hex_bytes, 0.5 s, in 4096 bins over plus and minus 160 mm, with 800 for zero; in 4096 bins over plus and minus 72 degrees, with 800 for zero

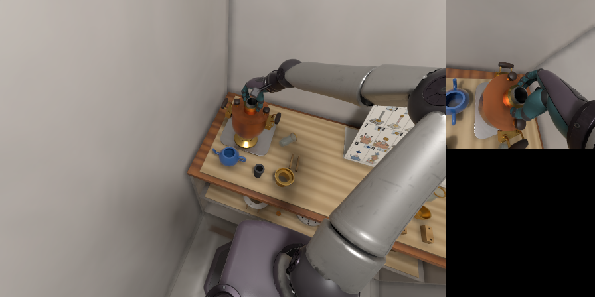R 113 594 558, 0 100 0, -57 0 82, 55, tips 15 12 125, 23 82 126, 6 81 126, -10 40 66, -21 39 59. Base. Camera 858, 0 86 51, 100 0 0

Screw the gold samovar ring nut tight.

80C7F9805807806C4B9BD8118A67E37F97A07F68017A17F18018007D180D8017D6800800800
